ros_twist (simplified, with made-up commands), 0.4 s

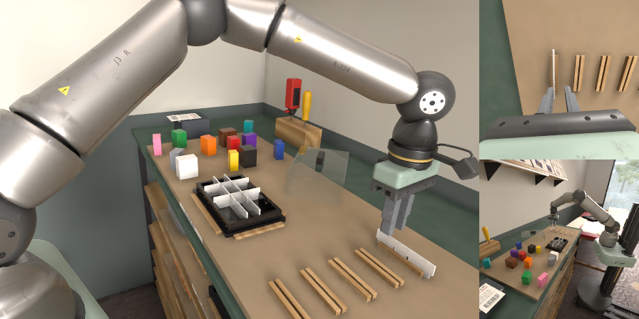R 563 -254 82, 0 0 -100, -97 24 0, 22. Base. Camera 37 -386 401, 66 64 -39, 70 -71 1

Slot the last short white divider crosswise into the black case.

twist: {linear: {x: 0.012, y: -0.044, z: -0.015}, angular: {x: 0.01, y: -0.01, z: -0.21}}
gripper: {position: 0.022}
cmd_vel: {linear: {x: 0.000, y: 0.000}, angular: {z: 0.000}}
